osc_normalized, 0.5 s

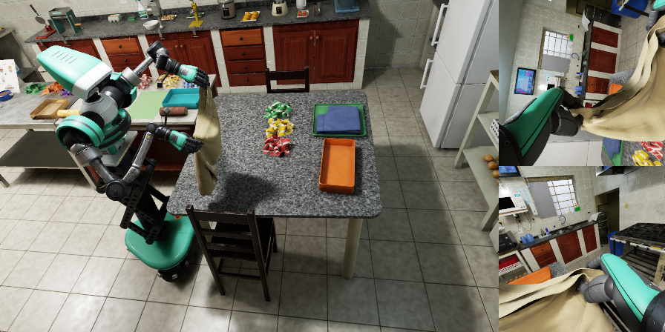R 542 -113 1183, 69 39 -61, 60 -78 18, 0, tips 17 49 120, 19 62 126, 3 57 124, -13 54 122, -27 56 109. L 556 95 1363, 53 39 -75, -75 64 -19, 0, tips 10 -53 118, 20 -54 125, 2 -62 128, -13 -50 122, -28 -52 109. Base. Camera 1069 -1245 2109, -19 71 -68, 98 14 -13

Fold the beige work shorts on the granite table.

[0.007, 0.139, -0.154, 0.251, -0.252, -0.250, 1.00, 0.000, 0.000, 0.000, 0.000, 0.000, 0.000, 0.000, 0.000, 0.000, 0.000, 0.000, 0.000, 0.000, 0.000, 0.000, 0.034, -0.145, 0.116, 0.260, -0.106, -0.139, 1.00, 0.000, 0.000, 0.000, 0.000, 0.000, 0.000, 0.000, 0.000, 0.000, 0.000, 0.000, 0.000, 0.000, 0.000, 0.000, 0.000, 0.000, 0.000]
